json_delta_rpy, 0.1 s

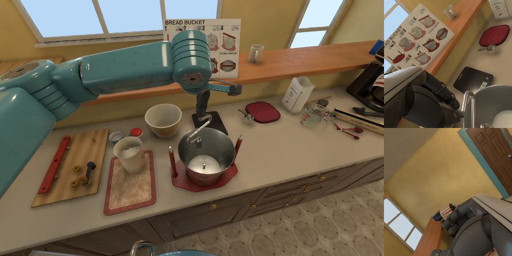R 506 -446 582, 99 0 -14, 0 -100 0, 40, tips 15 19 124, 21 74 125, 4 74 125. L 470 10 344, -1 1 -100, -100 6 1, 2, tips 15 -37 124, 24 -52 125, 6 -56 126. Base. Head 5 46. Camera 104 6 646, 70 6 -72, 8 -100 0

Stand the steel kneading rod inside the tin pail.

{"left": {"position": {"x": -1.8, "y": -7.1, "z": -13.7}, "rotation": {"roll": -0.1, "pitch": 0.0, "yaw": -1.0}, "grip": 0.00}}
